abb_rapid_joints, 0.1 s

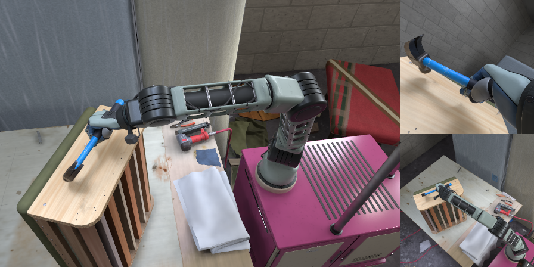R joints -59 22 -56 74 -13 41 48, 964 102 554, 39 0 -92, 84 -42 35, 0, tips 12 41 101, 17 38 104, 5 41 103, -9 35 99, -23 40 91. Camera 826 672 1167, -17 -67 -73, -98 19 5
MoveAbsJ [-59.2,21.6,-56.2,74.2,-12.7,41.0,47.7], vmax, fine, tool0;
g_MoveTo 0.0;
Set_thumb [11.5,41.4,101.3];
Set_index [17.5,37.6,103.7];
Set_middle [4.7,41.2,103.5];
Set_ring [-9.4,35.4,99.3];
Set_little [-23.1,40.0,90.7];

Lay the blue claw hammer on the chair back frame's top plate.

MoveAbsJ [-61.8,20.3,-58.1,79.2,-17.7,32.8,46.1], vmax, fine, tool0;
Set_thumb [18.3,69.7,81.7];
Set_index [15.5,20.5,93.7];
Set_middle [4.6,33.3,99.3];
Set_little [-22.9,40.0,90.7];
